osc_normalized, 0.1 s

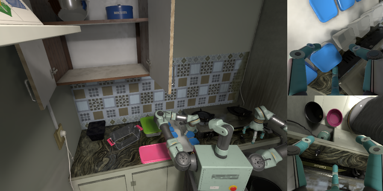R 325 -401 1014, 0 0 -100, 0 100 0, 118, tips 0 -67 147, 58 34 146, -58 34 146. L 484 63 949, 47 0 -88, 85 28 45, 83, tips 0 49 146, 43 -25 146, -43 -24 147. Base. Camera -636 398 1864, 90 6 -43, 4 -100 -4

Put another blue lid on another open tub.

[0.000, 0.000, 0.000, 0.000, 0.000, 0.000, -0.66, 0.000, 0.000, 0.000, 0.000, 0.000, 0.000, 0.000, 0.000, 0.000, 0.011, -0.007, 0.001, 0.000, 0.000, 0.000, 0.05, 0.000, 0.000, 0.000, 0.000, 0.000, 0.000, 0.000, 0.000, 0.000, 0.000, 0.000, 0.000]
